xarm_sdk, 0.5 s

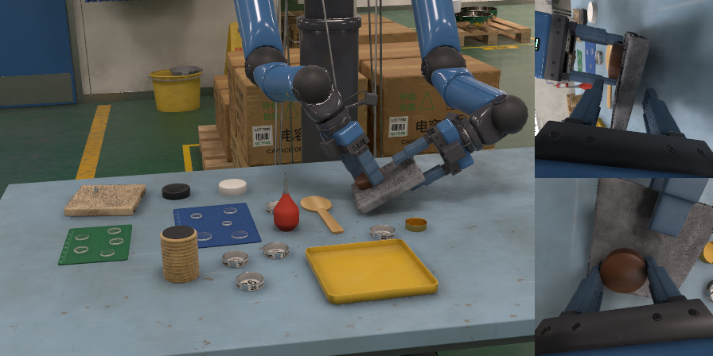R 553 68 851, -3 50 -87, 88 42 21, 59. L 570 144 867, 5 -86 -50, -3 50 -87, 55. Base. Camera 2040 -29 1372, -94 -7 -33, -6 100 -3
right.set_servo_cartesian([552.8, 67.9, 851.1, 166.5, -26.9, 121.8])
right.set_gripper_position(532)
left.set_servo_cartesian([570.1, 144.2, 867.2, -120.0, -0.1, -176.5])
left.set_gripper_position(497)
base.move(0.0, 0.0, 0.0)

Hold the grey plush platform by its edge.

right.set_servo_cartesian([552.7, 67.8, 852.1, 166.3, -27.1, 121.9])
right.set_gripper_position(441)
left.set_servo_cartesian([569.6, 144.7, 867.5, -120.0, -0.1, -176.5])
left.set_gripper_position(0)
base.move(0.1, 0.0, 0.0)
